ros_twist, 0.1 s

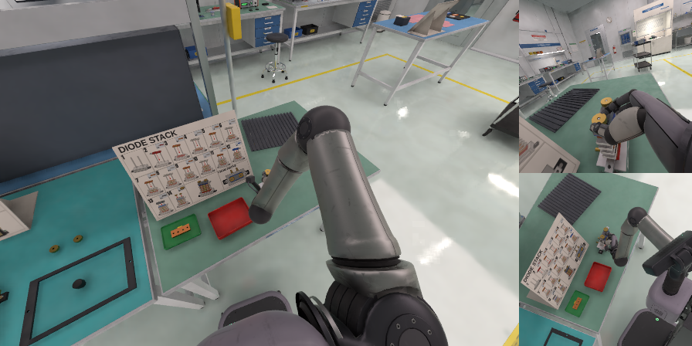R 520 -187 123, 90 5 -43, 7 -100 2, 8, tips 16 26 104, 13 55 103, 5 38 53, -8 36 47. Base. Head -18 52. Camera 123 -24 673, 58 -19 -79, -31 -95 0

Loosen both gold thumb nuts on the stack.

twist: {linear: {x: 0.003, y: 0.005, z: -0.002}, angular: {x: 0.00, y: 0.07, z: 0.65}}
gripper: {position: 0.000}
thumb: {thumb_x: 0.000, thumb_y: 0.000, thumb_z: 0.000}
index: {index_x: 0.000, index_y: 0.000, index_z: 0.000}
middle: {middle_x: 0.000, middle_y: 0.000, middle_z: 0.000}
ring: {ring_x: 0.000, ring_y: 0.000, ring_z: 0.000}
cmd_vel: {linear: {x: 0.000, y: 0.000}, angular: {z: 0.00}}
head: {pan: 0.00, tilt: 0.00}
